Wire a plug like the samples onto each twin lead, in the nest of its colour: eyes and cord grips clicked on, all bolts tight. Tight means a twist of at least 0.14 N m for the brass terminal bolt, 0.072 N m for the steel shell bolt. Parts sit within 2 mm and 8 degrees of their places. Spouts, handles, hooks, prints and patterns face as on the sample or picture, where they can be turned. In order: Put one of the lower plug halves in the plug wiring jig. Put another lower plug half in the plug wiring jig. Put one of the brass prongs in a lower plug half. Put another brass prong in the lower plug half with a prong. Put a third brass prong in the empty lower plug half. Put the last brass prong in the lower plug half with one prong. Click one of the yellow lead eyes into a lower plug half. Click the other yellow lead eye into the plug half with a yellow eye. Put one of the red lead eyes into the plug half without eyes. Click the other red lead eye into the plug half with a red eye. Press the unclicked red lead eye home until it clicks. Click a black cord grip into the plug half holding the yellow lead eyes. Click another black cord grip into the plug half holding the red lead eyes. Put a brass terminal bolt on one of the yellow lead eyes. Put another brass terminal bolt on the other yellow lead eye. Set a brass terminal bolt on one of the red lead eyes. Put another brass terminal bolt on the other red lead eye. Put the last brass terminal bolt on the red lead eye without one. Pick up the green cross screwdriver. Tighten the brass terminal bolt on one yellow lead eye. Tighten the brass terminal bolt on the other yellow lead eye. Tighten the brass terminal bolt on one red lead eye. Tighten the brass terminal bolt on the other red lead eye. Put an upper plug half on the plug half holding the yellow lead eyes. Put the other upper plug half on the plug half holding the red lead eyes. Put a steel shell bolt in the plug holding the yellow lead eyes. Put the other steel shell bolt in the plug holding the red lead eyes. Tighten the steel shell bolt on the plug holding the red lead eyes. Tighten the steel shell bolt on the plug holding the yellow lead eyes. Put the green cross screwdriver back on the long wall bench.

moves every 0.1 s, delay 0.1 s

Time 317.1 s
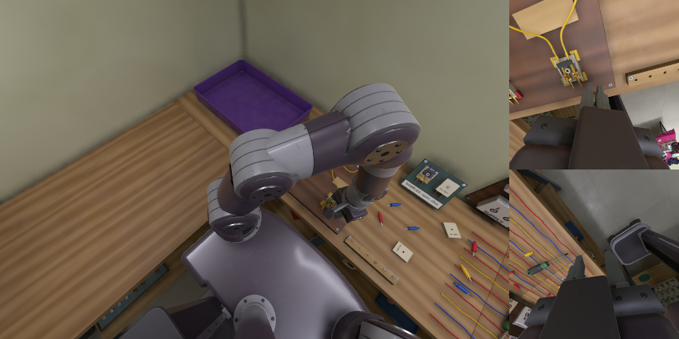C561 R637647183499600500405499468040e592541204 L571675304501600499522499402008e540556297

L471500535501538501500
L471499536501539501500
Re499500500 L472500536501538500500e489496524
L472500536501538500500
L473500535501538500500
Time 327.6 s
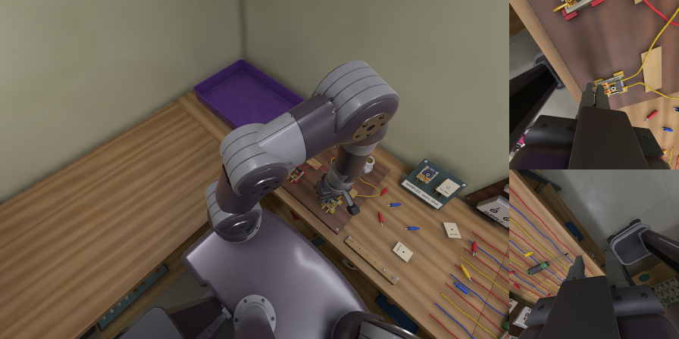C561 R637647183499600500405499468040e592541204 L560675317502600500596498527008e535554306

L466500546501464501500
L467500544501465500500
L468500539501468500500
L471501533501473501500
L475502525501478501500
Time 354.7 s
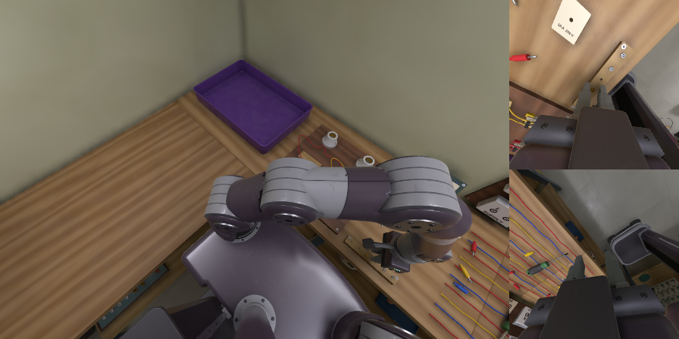C561 R637647183499600500405499468040e592541205 L597679269501600500465500406016e554568277

L496511501
L497509501
L499505501
L499502500
hold
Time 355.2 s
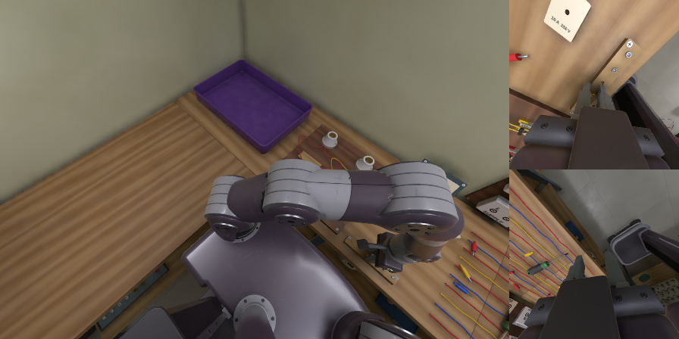C561 R637647183499600500405499468040e592541205 L596684269501600500465500406016e556571277

hold
L498499501500501500490
hold
L499500500
hold
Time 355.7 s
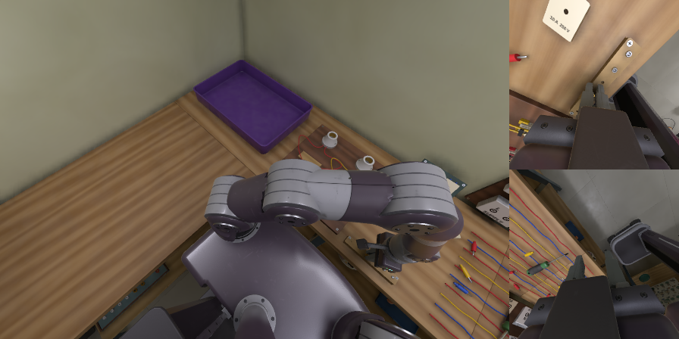C561 R637647183499600500405499468040e592541205 L596684269501600500464500407008e556571277

hold
L499500500500500500497
L499500500500500500504
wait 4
L499498500
L499497500
L499495500
L499491501
L497483503
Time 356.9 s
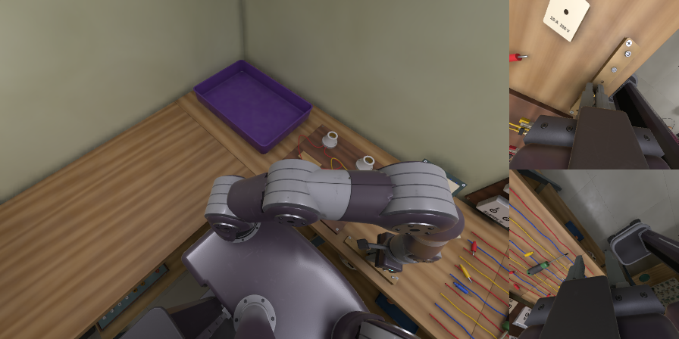C561 R637647183499600500405499468040e592541205 L596683269500600500464500407008e555570277

L494477508500502500500
L483479522500506500500
L473484535500510500500
L467491543500512500500
L465496546501513501500
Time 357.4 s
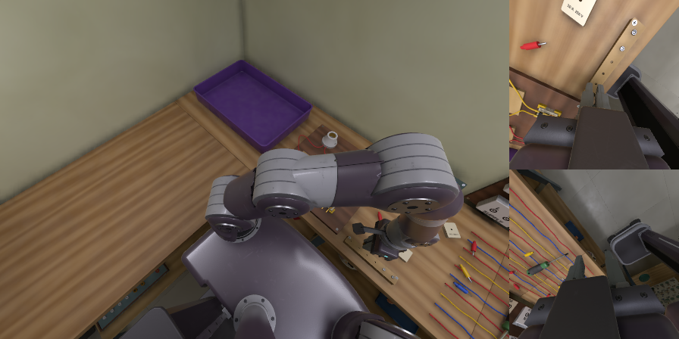C561 R637647183499600500405499468040e592541205 L589674279501600500456500410008e549560283

L464499546501513501500
L464500547501513501500
L464500547501513501500
L464499547501513500500
L464499547501513500500
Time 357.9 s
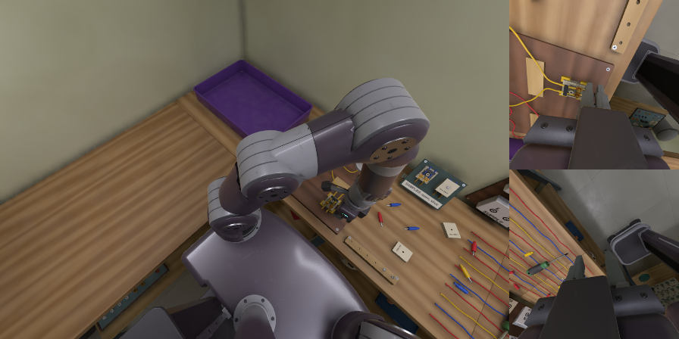C561 R637647183499600500405499468040e592542204 L571673304501600499436500424008e540554299

L464500546501513501500
L465500545501513501500
L467500543501512501500
L470502539502511501500
L475503533502509501500
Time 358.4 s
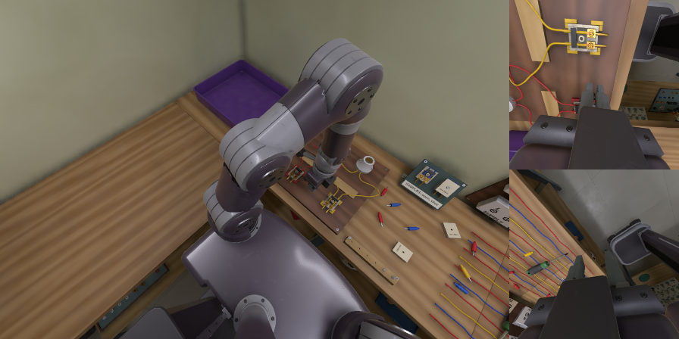C561 R638647183499600500405499468040e592542204 L552673328501600499419500441008e530551315

L480506525501507500500
L485509517500505500500
L492509509
L497508503501501500500
hold
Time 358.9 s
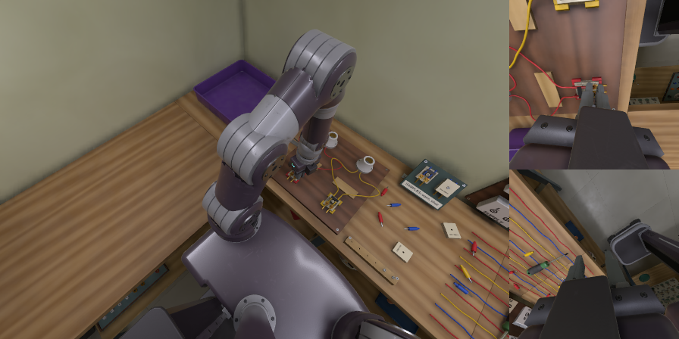C561 R638647183499600500405499468040e592542204 L543677340500600500413500451008e526554324

hold
hold
L499500500
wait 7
L499502499
L499505499
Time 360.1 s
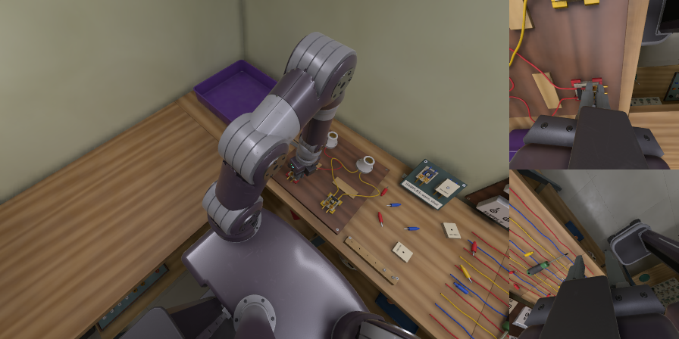C561 R638647183499600500405499468040e592542204 L543678340500600501413501451008e527555325

L499505500
L499505500
L499504500
L499502500
L499501499
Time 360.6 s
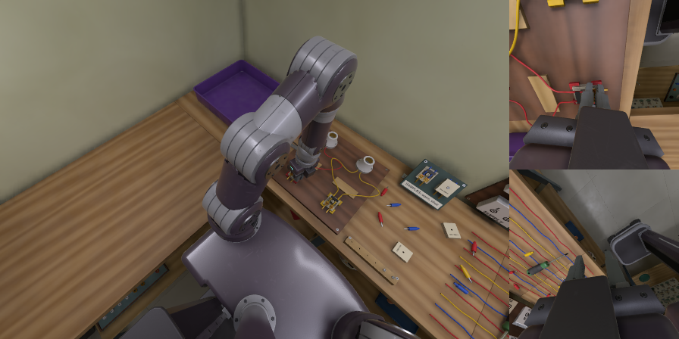C561 R638647183499600500405499468040e592542204 L543681340500600501413501451008e528557326

L499501499
L499502500
hold
hold
L499500500
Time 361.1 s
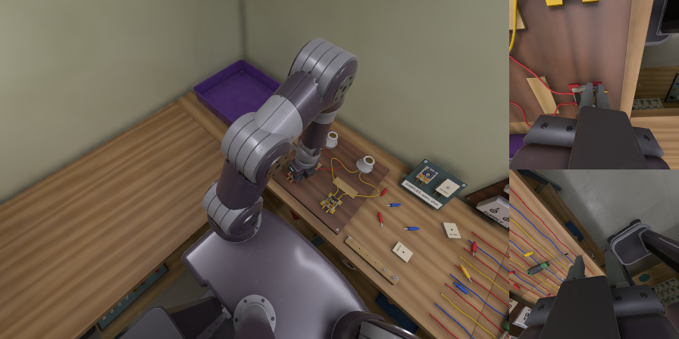C561 R638647183499600500405499468040e592542204 L543682340500600501413501451008e529558326

hold
hold
L499500500500500500510
L499500500500500500506
hold
hold
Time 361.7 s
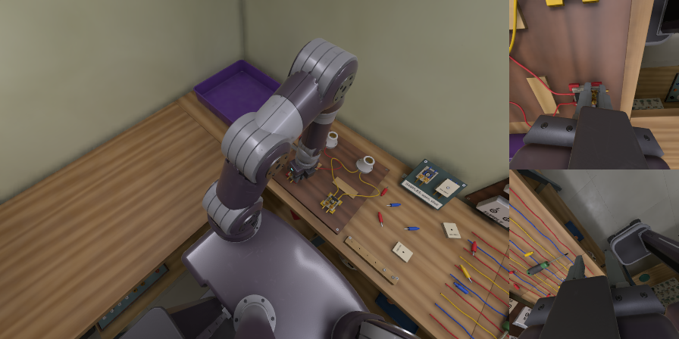C561 R638647183499600500405499468040e592542204 L543682340500600501413501451014e529558326

hold
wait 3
L499496500
L499492500
L499488500
L499485500
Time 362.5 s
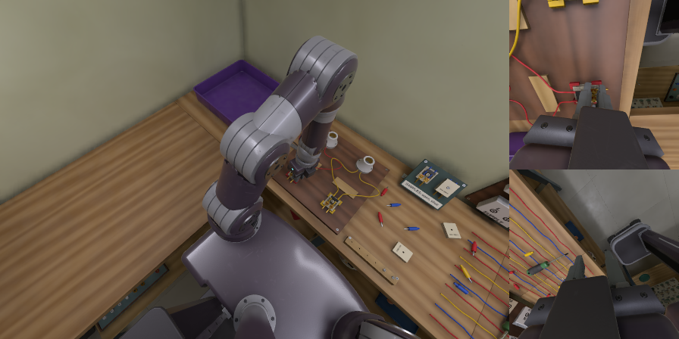C561 R638647183499600500405499468040e592542204 L543680340500600501413501451014e528557325

L499486500
L499490500
L499495501
hold
L499499500
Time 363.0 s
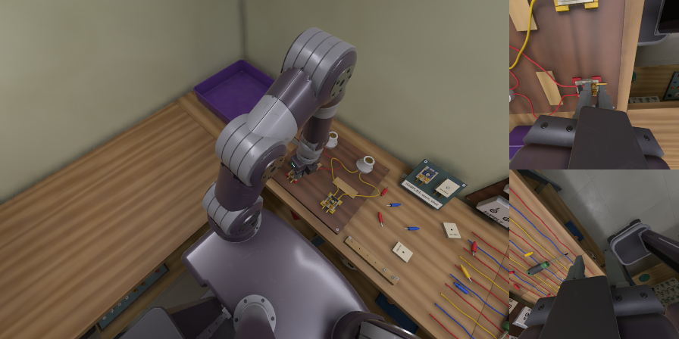C561 R638647183499600500405499468040e592542204 L543674340500600501413501451014e525552323

hold
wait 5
R499493500 L499493500
R500489502500498500500 L499485501500499500500
R508497509500489500500 L501474503500495500500
R517507518500478500516 L503465505500489500500
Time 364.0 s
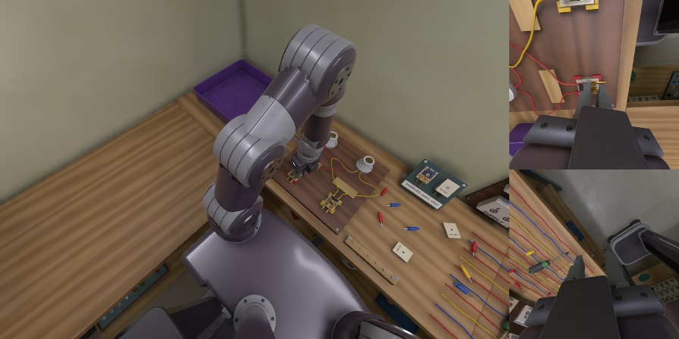C561 R638645183499600500406499466040e591541205 L543671340500600501413501451014e523550321

R524514524500470500500 L508464510499479500500
R528516528500466500500 L512467514499469500500
R530517530500464499500 L513475517500464500500
R530517530500463499500 L512482517500463500500
R528516530501463500500 L511486515499466500500
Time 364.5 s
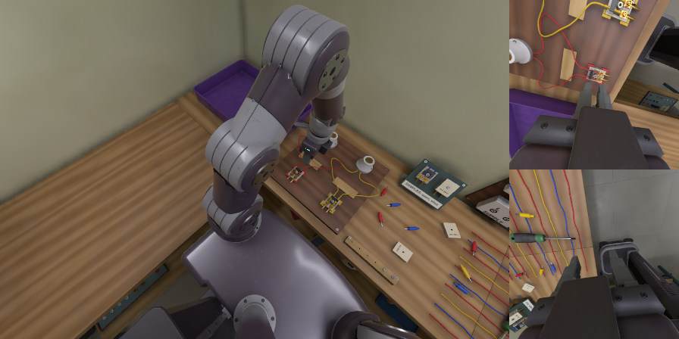C561 R651652196499600499438499422056e602547209 L548654346500600501443501418014e517542316

R528516530501463500500 L510487514500471499500
R529517529500464499500 L507490511500477499500
R529517529500464499500 L505492508500482500500
R529517529501463499500 L503495505500487500500
R528518528501465499500 L501497503500493500500
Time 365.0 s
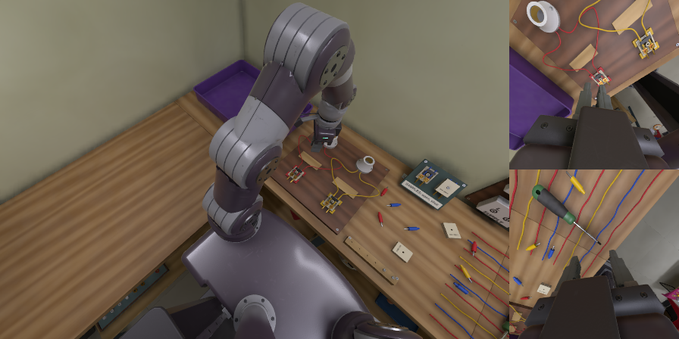C561 R668662212499600499503499400056e616559217 L553648352500600501491501400014e518543317

R525519526500468499500 L500498501500497500500
R521520522500473499500
R514521515501482499500
R507520508501489499500
R503514503500495499500
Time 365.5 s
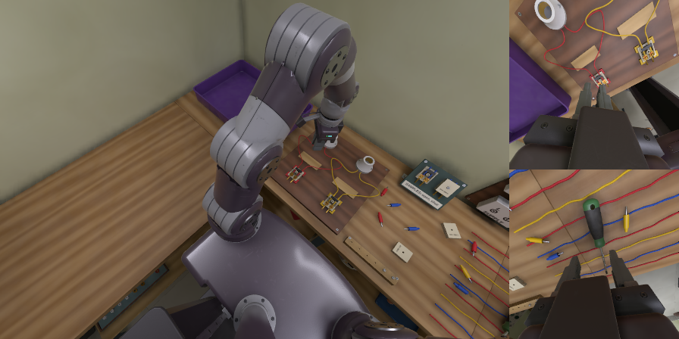C561 R680673224499600499553500416056e626573223 L554647353500600501498501400014e518543317

R501508501 L498499500
R499504500
hold
hold
R498498500
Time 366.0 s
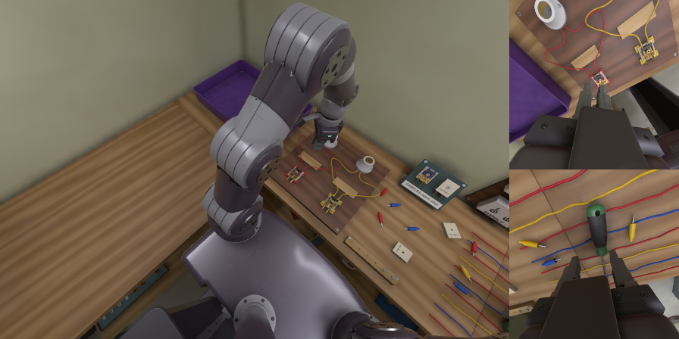C561 R681678225500600499557500418056e627577224 L554647353500600501498501400014e518543317

hold
hold
R501503497
R503507495
R504509494
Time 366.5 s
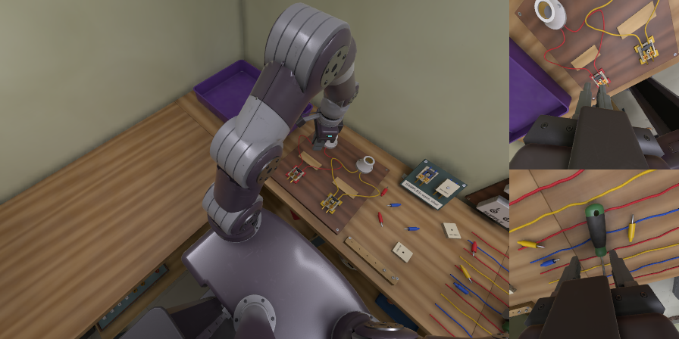C561 R682679224500600499557500418056e628577223 L554647353500600501498501400014e518543317

R504510493
R502510496
R500510499
R499510500
R499510500
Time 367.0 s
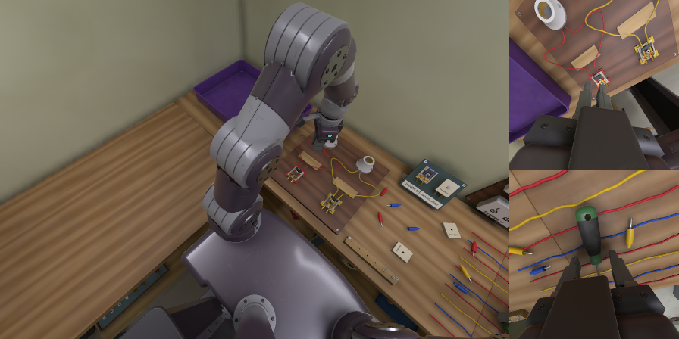C561 R683686222499600500557500418056e630583222 L554647353500600501498501400014e518543317

R499508500
R499506500500501500500
hold
hold
R499498500500500499460
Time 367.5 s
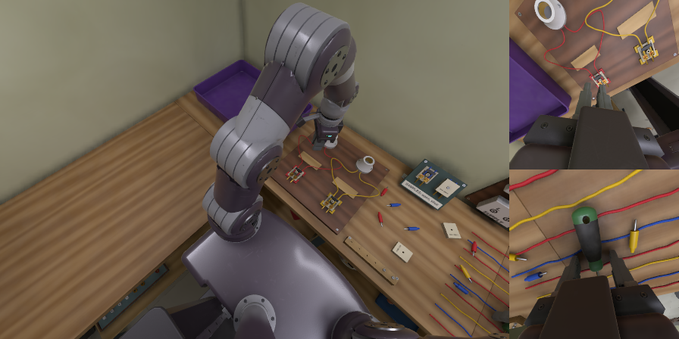C561 R684689222499600499556500417056e631586222 L554647353500600501498501400014e518543317

R498499500500500499460
R498499500500500500460
R499499500500500500473
hold
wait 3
R499492500
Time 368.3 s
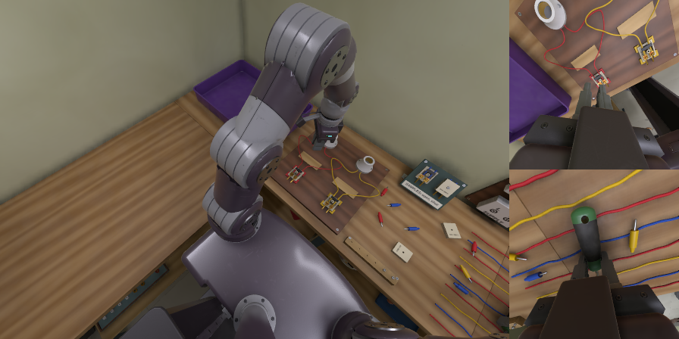C561 R684689222500600500556500417027e631586222 L554647353500600501498501400014e518543317

R499485500
R498478500
R498471500
R498460500
R498450500
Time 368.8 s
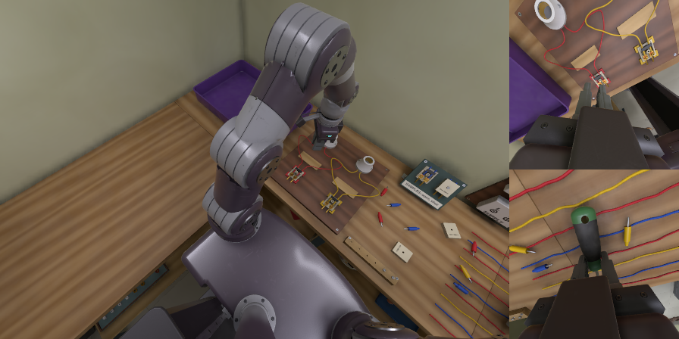C561 R683681222501600499556499417027e629580222 L554647353500600501498501400014e518543317

R498443502501499498500
R495442506502496497500
R483448517504490499500
R471459529506484501500
R462475539508478504500
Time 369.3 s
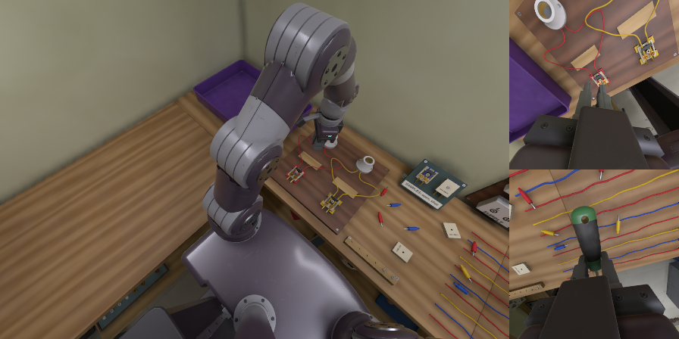C561 R680653226504600503562500422027e618561223 L554647353500600501498501400014e518543317

R457489544510474507500
R455496546512473506500
R455498547513474503500
R454498547514474501500
R454498546514474499500 L499498499500500499540
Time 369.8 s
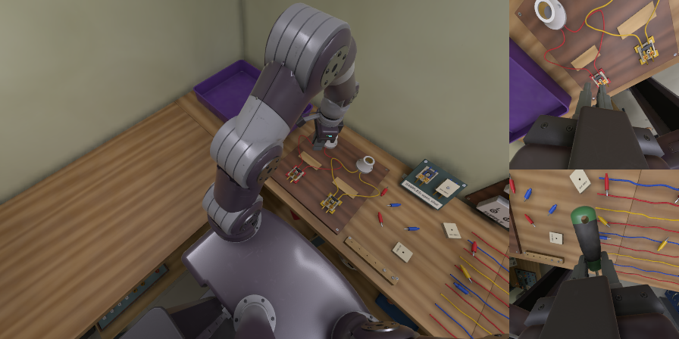C561 R658646249492598520590516459027e607550229 L554647353500600501498501400014e518543317

R455498546514475498500 L502495496498498497500
R455498546515475497500 L506491492496495494500
R455498546516475496500 L511485486493490490500
R455497546516476495500e488494514 L516478479489486487500e493497496
R455497546517477494500 L519473475486485485500e486491489
